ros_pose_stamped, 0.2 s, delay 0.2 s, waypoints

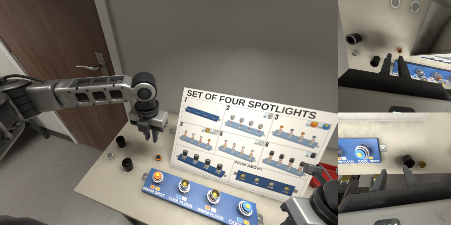R 240 -245 89, -15 -2 -99, 17 -99 -1, 44. L 394 165 113, -1 0 -100, -5 -100 0, 19. Base. Camera 120 22 507, 71 20 -67, 27 -96 0
right_pose: {position: {x: 0.2400, y: -0.2452, z: 0.0888}, orientation: {x: 0.994, y: 0.085, z: -0.074, w: 0.003}}
right_gripper: {position: 0.0442}
left_pose: {position: {x: 0.3942, y: 0.1646, z: 0.1127}, orientation: {x: 1.000, y: -0.027, z: -0.004, w: 0.002}}
left_gripper: {position: 0.0187}
base: {forward: 0.0000, left: 0.0000, turn_left: 0.000}

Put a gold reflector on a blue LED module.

right_pose: {position: {x: 0.2096, y: -0.3359, z: 0.0662}, orientation: {x: 0.986, y: 0.138, z: -0.095, w: 0.016}}
left_pose: {position: {x: 0.3941, y: 0.1646, z: 0.1129}, orientation: {x: 1.000, y: -0.027, z: -0.003, w: 0.002}}
left_gripper: {position: 0.0194}
base: {forward: -0.0004, left: 0.0001, turn_left: 0.001}
